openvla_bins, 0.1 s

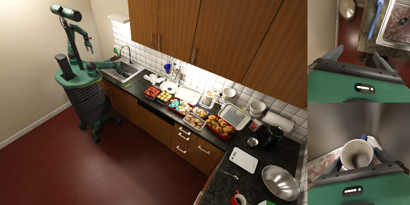R -380 -411 2575, 53 23 82, 61 57 -55, 110. L -955 -765 2373, -1 70 72, 77 47 -44, 110. Base. Camera 2298, 1 -70 -72

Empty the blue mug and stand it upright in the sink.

127 123 122 128 128 128 255 128 128 128 128 128 128 255 128 128 128
